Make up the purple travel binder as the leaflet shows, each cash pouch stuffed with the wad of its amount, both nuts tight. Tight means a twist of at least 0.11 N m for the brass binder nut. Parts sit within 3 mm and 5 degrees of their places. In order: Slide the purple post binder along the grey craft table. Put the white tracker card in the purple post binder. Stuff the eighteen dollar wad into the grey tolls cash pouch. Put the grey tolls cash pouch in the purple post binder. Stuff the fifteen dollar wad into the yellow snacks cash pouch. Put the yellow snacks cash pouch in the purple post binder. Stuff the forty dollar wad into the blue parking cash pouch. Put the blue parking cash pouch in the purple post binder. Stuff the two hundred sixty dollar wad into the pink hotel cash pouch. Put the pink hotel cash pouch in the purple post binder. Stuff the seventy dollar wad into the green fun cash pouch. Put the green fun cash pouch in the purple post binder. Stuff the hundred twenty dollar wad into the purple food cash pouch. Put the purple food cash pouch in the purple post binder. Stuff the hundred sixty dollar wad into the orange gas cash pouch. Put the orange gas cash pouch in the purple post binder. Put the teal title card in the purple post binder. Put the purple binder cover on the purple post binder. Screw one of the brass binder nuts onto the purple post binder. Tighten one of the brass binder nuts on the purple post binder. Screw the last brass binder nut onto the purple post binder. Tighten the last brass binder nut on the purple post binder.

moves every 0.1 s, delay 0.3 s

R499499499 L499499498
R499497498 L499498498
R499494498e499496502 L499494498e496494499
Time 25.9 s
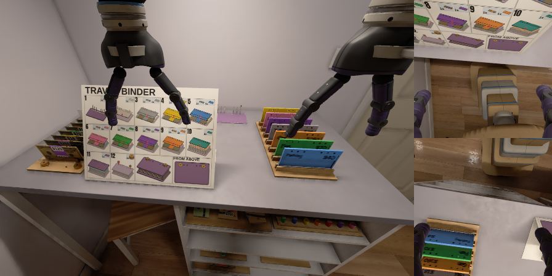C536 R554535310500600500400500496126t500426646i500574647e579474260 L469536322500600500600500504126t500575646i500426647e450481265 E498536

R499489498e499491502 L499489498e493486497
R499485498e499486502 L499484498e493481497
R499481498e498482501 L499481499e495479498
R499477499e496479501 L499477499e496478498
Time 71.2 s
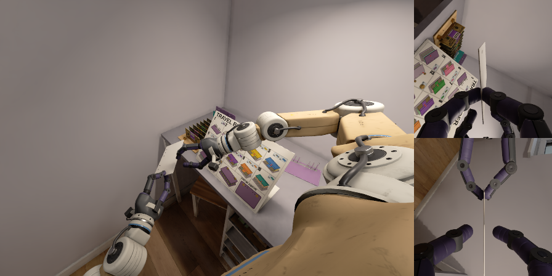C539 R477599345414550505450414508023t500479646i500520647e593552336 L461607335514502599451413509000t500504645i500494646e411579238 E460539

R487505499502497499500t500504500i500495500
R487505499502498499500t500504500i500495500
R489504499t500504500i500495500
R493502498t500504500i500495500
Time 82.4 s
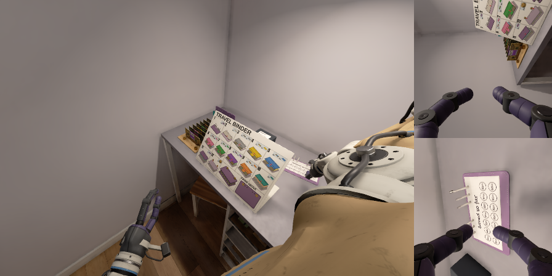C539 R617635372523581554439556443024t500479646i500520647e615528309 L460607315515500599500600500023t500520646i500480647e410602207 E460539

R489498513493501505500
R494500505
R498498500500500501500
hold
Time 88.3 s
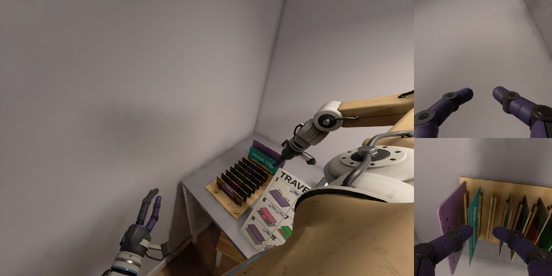C539 R572631372489595530425512435024t500479646i500520647e610532318 L460607315515500599500600500023t500520646i500480647e411602207 E460539

R470506502495501502500
R482502500
R492500499
R498499499500500500500
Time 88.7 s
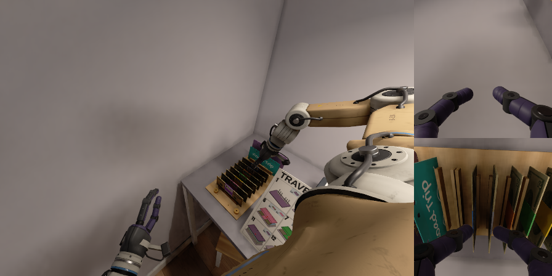C539 R555636374483596521424501435024t500479646i500520647e603542328 L460607315515500599500600500023t500520646i500480647e411602206 E460539

hold
hold
R499501499t500505500i500495500
R499504499
R499508499500499500500t500505500i500495500
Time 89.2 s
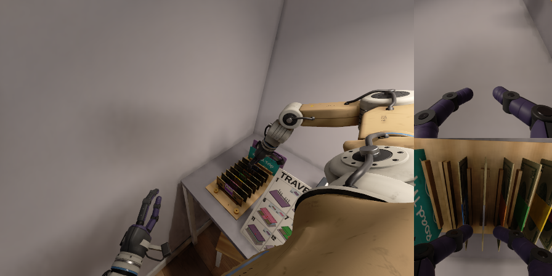C539 R553637375483596520424500435024t500479646i500520647e601543330 L460607315515500599500600500023t500520646i500480647e411602206 E460539

R499511500t500505500i500495500
R499512500t500505500i500495500
R500512499500500500500t500505500i500495500
R500509498t500505500i500495500
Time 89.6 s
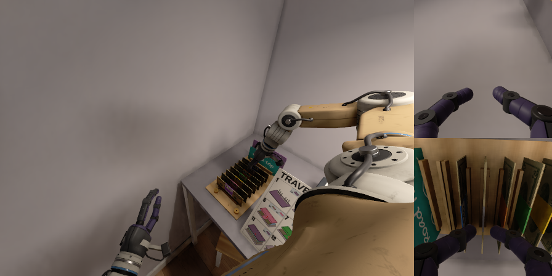C539 R552640375483596520424500435014t500485646i500515647e600545331 L460607315515500599500600500023t500520646i500480647e411602206 E460539

R500506498t500505500i500495500
Rt500505500i500494500
Rt500505498i500492497
Rt500516491i500474485
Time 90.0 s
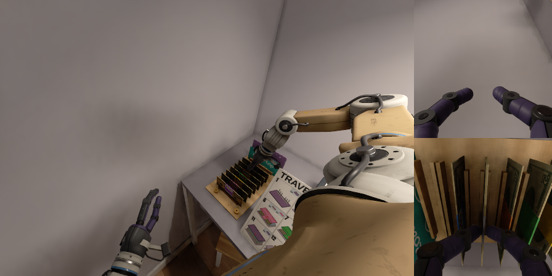C539 R552645375483596520424500435002t500491646i500510647e599547331 L460607315515500599500600500023t500520646i500480647e411602206 E460539

Rt500527482i500461470
Rt500529479i500458465
R500492498t500530480i500457466
R500483498t500529480
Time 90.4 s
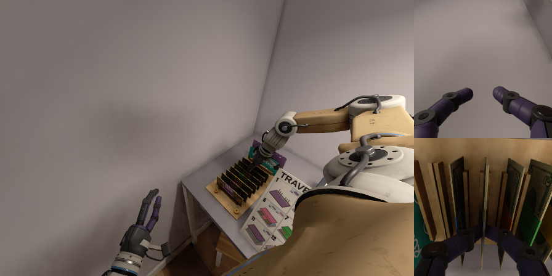C539 R552646375483596520424500435000t500494645i500507647e599547332 L460607315515500599500600500023t500520646i500480647e411602206 E460539

R500470499
R500460499
R501454496499501501500
R503450493498501504500
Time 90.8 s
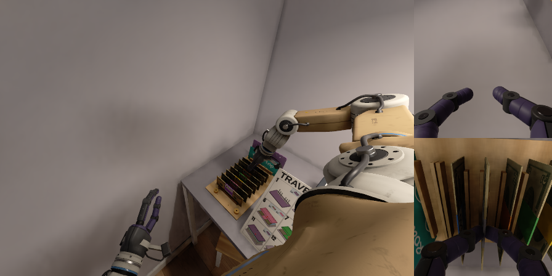C539 R552642375483596520424500435000t500495645i500507646e600544330 L460607315515500599500600500023t500520646i500480647e411602206 E460539

R506444486496500510500
R507441479493500515500e525480469
R502440473492501522500e525483462
R494445471491502528500e524488459
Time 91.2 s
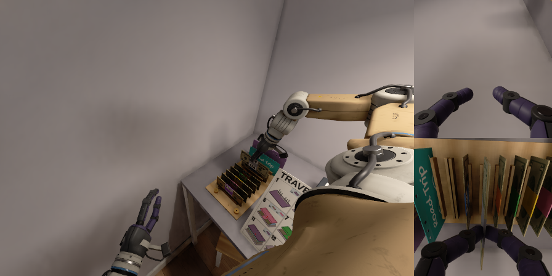C539 R553622374479596519424496435000t500495645i500507646e607536324 L460607315515500599500600500023t500520646i500480647e411602206 E460539

R479462473491502532500e518498466
R464480477491502533500
R448495483490502531500
R439504487489502525500
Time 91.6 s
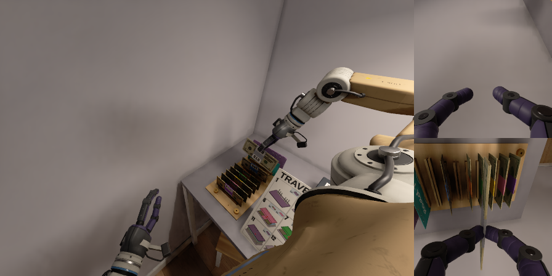C539 R552599364450586510429465439000t500495645i500507646e616531308 L460607315515500599500600500023t500520646i500480647e411602207 E460539

R434501491487500515500
R435492494485499506500
R443480497484498497500
R458471498485498492500
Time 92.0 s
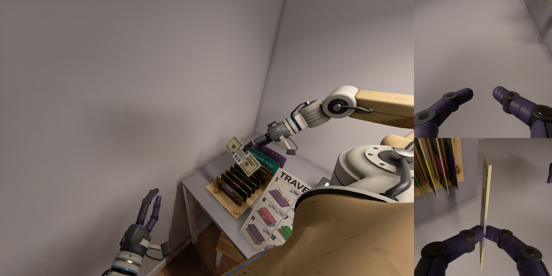C539 R529598357421562501446433449000t500495645i500507646e614537313 L460607315515500599500600500023t500520646i500480647e410602207 E460539

R473473498489498491500
R485481497494499493500
R493489497497499496500
hold
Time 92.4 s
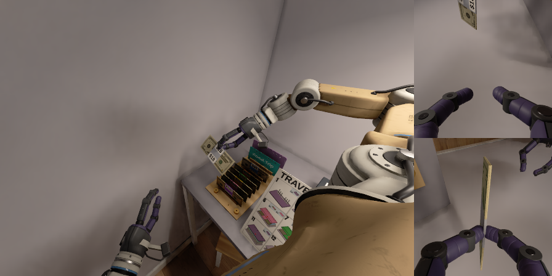C539 R509590356425564485444426463000t500495645i500507646e602539329 L460607315515500599500600500023t500520646i500480647e411602206 E460539

hold
hold
B499500500
B493501500
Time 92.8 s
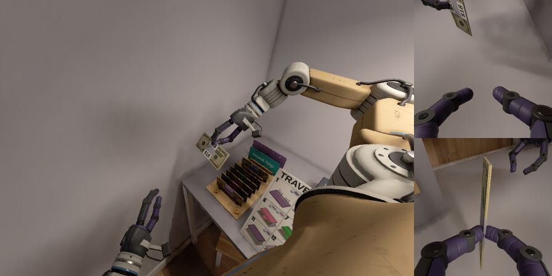C539 R506587355428567482440427466000t500495645i500507646e599539332 L460607315515500599500600500023t500520646i500480647e411602206 E460539

B485503500
B478505500
B470506500
B462507500
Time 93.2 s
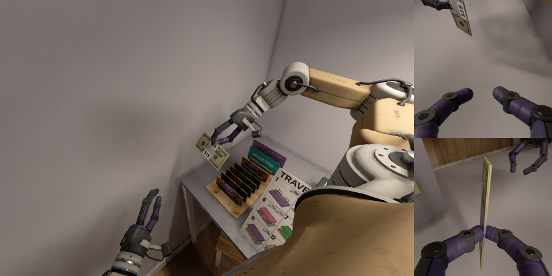C539 R506587355428567481440427466000t500495645i500507646e600539330 L461607314515500599500600500023t500520646i500480647e412602205 E460539

B455508500
B450509500
B443511500
B439512500
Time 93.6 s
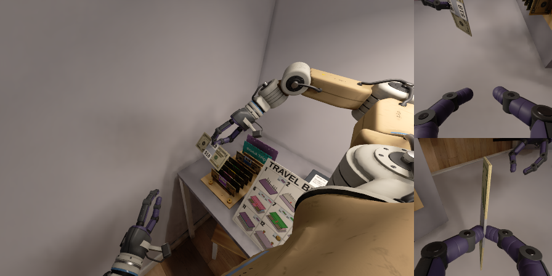C539 R506586355428567482441427466000t500495645i500507646e600539331 L461607314515500599500600500023t500520646i500480647e411602206 E460539

B434513500
B430513500
B429513500
B428514500
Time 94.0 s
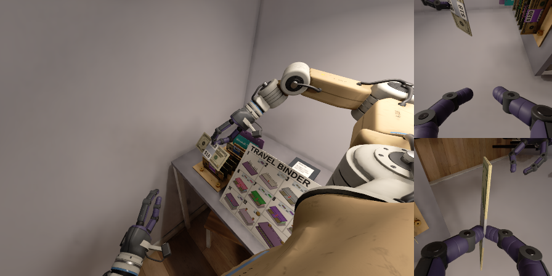C539 R506587355428567482441427466000t500495645i500507646e600539331 L461607314515500599500600500023t500520646i500480647e411602206 E460539

B427514500
B427514500
R500498498 B429513500
B430513500
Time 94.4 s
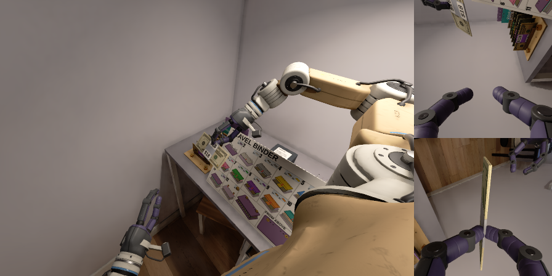C539 R506587355428567482441427466000t500495645i500507646e599539331 L460607315515500599500600500023t500520646i500480647e411602206 E460539

B433513500
B437512500
B443511500
B448510500
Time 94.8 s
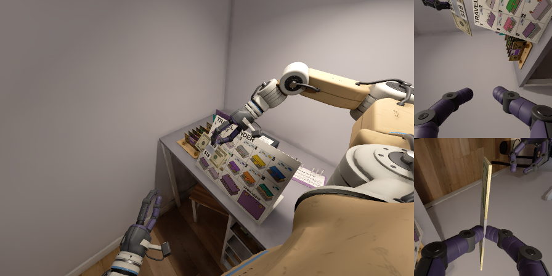C539 R506587356428567482441427466000t500495645i500507646e599539332 L460607315515500599500600500023t500520646i500480647e411602207 E460539

B454509500
B460508500
B468506500
B476504500
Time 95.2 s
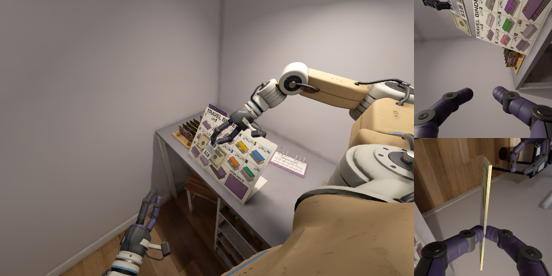C539 R506587356428567482441427466000t500495645i500507646e599539332 L460607316515500599500600500023t500520646i500480647e411602207 E460539

B484503500
hold
hold
hold
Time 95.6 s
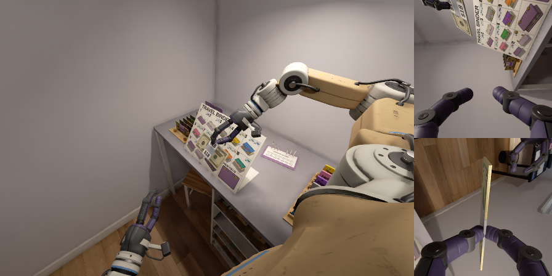C539 R506587356428567482441427466000t500495645i500507646e598539333 L460607316515500599500600500023t500520646i500480647e410602208 E460539

hold
hold
hold
hold
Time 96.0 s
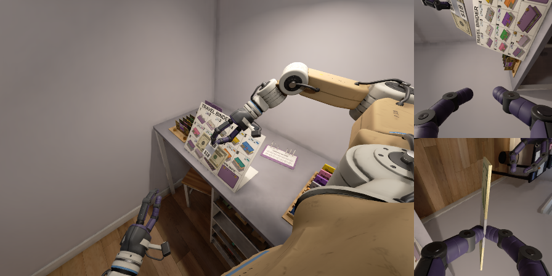C539 R506587356428567482440427466000t500495645i500507646e599539331 L460607315515500599500600500023t500520646i500480647e411602206 E460539

hold
hold
hold
hold
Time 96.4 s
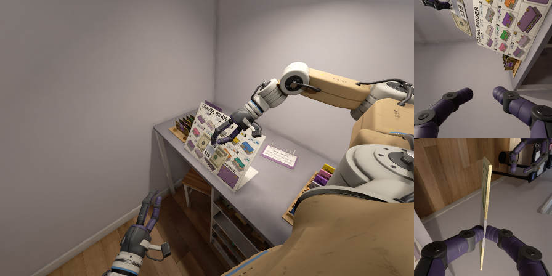C539 R506587356428567482441427466000t500495645i500507646e599539332 L460607315515500599500600500023t500520646i500480647e411602207 E460539

R496502500499499502500 L501499504
R491506502497498505500t500528481i500457465 L503499512
R483514506493496510500 L504498524
R475521510490496514500 L505498530
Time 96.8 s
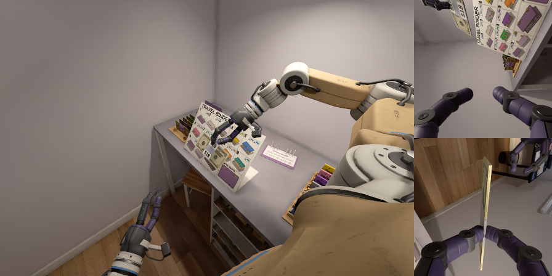C539 R505587356428566481441426466000t500495645i500507646e599539332 L460607316515500599500600500023t500520646i500480647e411602207 E460539

R465526515488498519500 L505499526
R458528516487502523500 L504499517
R457525512489509524500 L501498507
R461519506490516523500
